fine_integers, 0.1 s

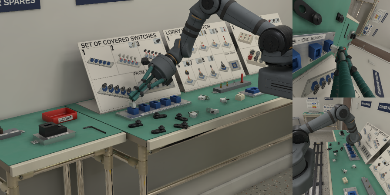R 496 476 79, 6 85 -52, -86 31 41, 6. Base. Camera -892 1603 601, 73 -63 -28, -66 -75 -2
49552,47638,7909,-11336,20665,11134,573,0,0,0

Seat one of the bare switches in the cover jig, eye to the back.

49499,47723,7509,-11315,20678,11103,1,-1,13,0
